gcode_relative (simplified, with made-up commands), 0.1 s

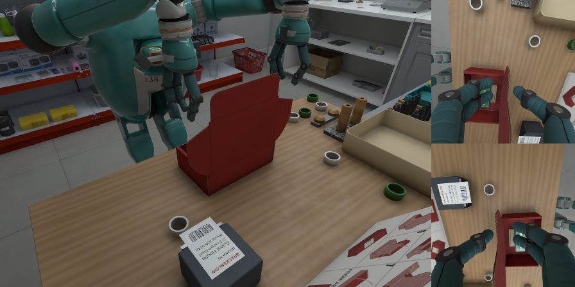R 582 -159 1069, 4 0 -100, -100 2 -4, 29, tips 0 -24 145, 12 23 146, -12 23 146. L 584 160 1065, 3 0 -100, 100 6 3, 31, tips 0 25 145, 12 -23 147, -12 -23 147. Base. Camera 1027 -401 1335, -66 48 -58, 59 80 -2

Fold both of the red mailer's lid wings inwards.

T1 G91 G1 X5.3 Y1.7 Z-9.3 A0.1 B0.2 C0.0 S28.4
T2 G91 G1 X4.8 Y-2.1 Z-9.5 A0.1 B0.2 C-0.3 S28.3
T2 M100 (thumb) 0.0 -1.3 0.1
T2 M100 (index) 0.0 1.6 0.0
T2 M100 (middle) 0.0 2.4 -0.1
